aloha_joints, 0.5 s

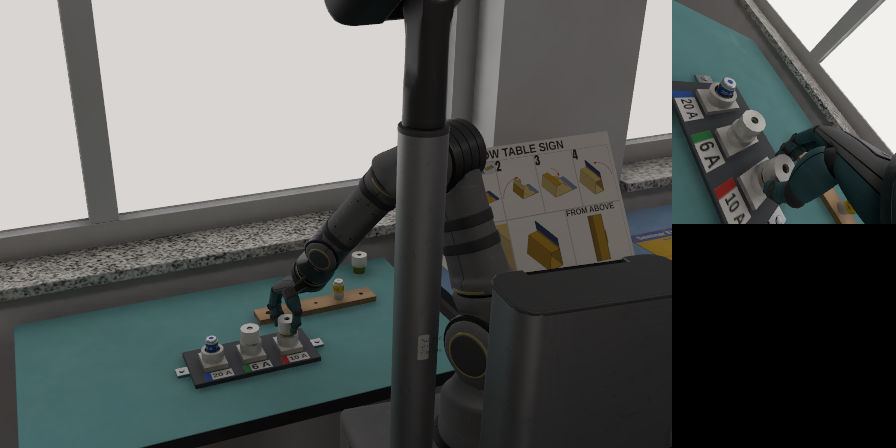R joints -30 14 -1 125 -21 4 25, 432 217 58, -1 1 -100, 91 42 0, 27, tips 13 21 104, 20 60 105, 5 61 105. Torso joints 493. Base. Camera -775 436 792, 89 -23 -40, -25 -97 -1
[-0.531, 0.243, -0.025, 2.186, -0.372, 0.078, 0.440, 0.33, 0.013, 0.021, 0.104, 0.020, 0.060, 0.105, 0.005, 0.061, 0.105, 0.493, 0.000, 0.000, 0.000]

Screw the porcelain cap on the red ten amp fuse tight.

[-1.312, 0.372, -0.707, 2.117, -0.649, 0.320, 1.358, 0.15, 0.013, 0.033, 0.101, 0.019, 0.055, 0.104, 0.005, 0.055, 0.104, 0.493, 0.000, 0.000, 0.000]
